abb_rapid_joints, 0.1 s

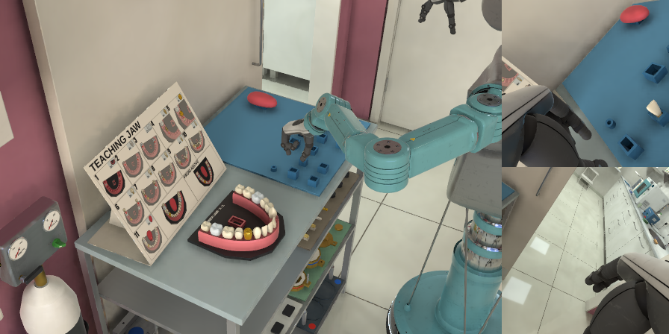R joints 67 74 -28 137 73 -104 61, 400 -330 272, 0 0 -100, 98 -20 0, 96, tips 15 -12 123, 21 106 124, 4 106 125. L joints 95 75 -97 117 57 -58 53, 499 343 114, 0 1 -100, -100 0 0, 17, tips 15 -24 124, 15 -70 125, 7 -43 74. Torso joints 305. Base. Camera -174 1494 1133, 45 -63 -63, -81 -59 1
T_ROB_R: MoveAbsJ [67.1,73.7,-27.7,136.5,72.9,-103.9,60.9], vmax, fine, tool0;
T_ROB_R: g_MoveTo 96.0;
T_ROB_R: Set_thumb [15.0,-12.0,123.1];
T_ROB_R: Set_index [21.2,105.6,124.3];
T_ROB_R: Set_middle [4.1,106.3,125.3];
T_ROB_L: MoveAbsJ [95.5,74.5,-96.5,117.0,56.7,-57.7,52.6], vmax, fine, tool0;
T_ROB_L: g_MoveTo 17.1;
T_ROB_L: Set_thumb [15.3,-24.3,124.3];
T_ROB_L: Set_index [15.1,-69.8,125.0];
T_ROB_L: Set_middle [6.6,-43.0,73.7];
Set_torso [304.6];
Set_base [0.0,0.0,0.0];

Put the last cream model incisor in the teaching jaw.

T_ROB_R: MoveAbsJ [67.1,73.8,-27.6,136.6,73.0,-103.8,60.9], vmax, fine, tool0;
T_ROB_L: MoveAbsJ [94.0,65.5,-95.1,117.4,51.3,-64.7,65.6], vmax, fine, tool0;
T_ROB_L: g_MoveTo 16.7;
T_ROB_L: Set_thumb [15.2,-24.5,124.3];
T_ROB_L: Set_index [15.0,-69.6,125.0];
T_ROB_L: Set_middle [6.6,-43.1,74.0];
Set_base [0.0,0.2,0.0];
